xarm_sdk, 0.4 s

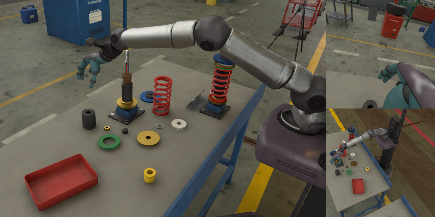R 822 180 964, 10 37 -93, 96 -27 0, 66, tips 15 6 124, 24 87 126, 7 87 125, -10 40 66, -22 39 59. Base. Camera 65 869 1502, 42 -72 -55, -84 -54 7
arm.set_servo_cartesian([822.2, 180.4, 964.4, 180.0, -22.3, 74.6])
arm.set_gripper_position(581)
arm.move_thumb(15.1, 6.3, 124.5)
arm.move_index(23.6, 86.9, 125.5)
arm.move_middle(6.6, 87.1, 125.4)
arm.move_ring(-9.7, 40.0, 66.1)
arm.move_little(-21.6, 39.3, 59.2)
base.move(0.0, 0.0, 0.0)

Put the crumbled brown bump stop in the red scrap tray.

arm.set_servo_cartesian([801.9, 129.8, 1043.0, 180.0, -21.9, 70.9])
arm.set_gripper_position(534)
arm.move_thumb(15.2, 11.3, 124.5)
arm.move_index(23.6, 83.6, 125.0)
arm.move_middle(6.6, 83.7, 125.4)
arm.move_ring(-9.8, 40.4, 65.7)
arm.move_little(-21.4, 39.3, 58.5)
base.move(-0.1, 0.1, 0.0)
